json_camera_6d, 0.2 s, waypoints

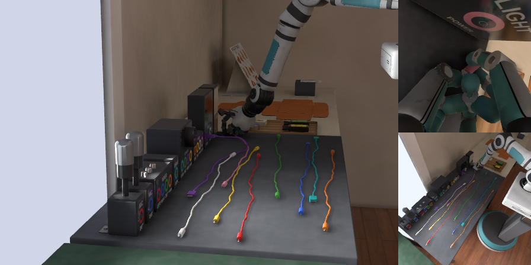R 119 3 2398, -42 54 73, 66 -37 65, 16, tips 0 13 127, 17 -7 148, 10 16 148, 14 -10 106, 22 8 82. Base. Camera 519, 0 -98 -21
{"arm": {"position": [0.119, 0.003, 2.398], "rotation": [-0.623, -0.756, 0.199, 0.660, -0.373, 0.652], "gripper": 0.016, "thumb": [0.000, 0.013, 0.127], "index": [0.017, -0.007, 0.148], "middle": [0.010, 0.016, 0.148], "ring": [0.014, -0.010, 0.106], "little": [0.022, 0.008, 0.082]}, "base": [0.000, 0.000, 0.000]}

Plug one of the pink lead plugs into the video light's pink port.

{"arm": {"position": [0.119, 0.004, 2.398], "rotation": [-0.625, -0.755, 0.200, 0.660, -0.373, 0.652], "gripper": 0.021, "thumb": [0.000, 0.028, 0.100], "index": [0.004, 0.000, 0.143], "middle": [0.003, 0.003, 0.143], "ring": [0.013, -0.017, 0.093], "little": [0.020, 0.006, 0.093]}, "base": [0.000, 0.000, 0.000]}
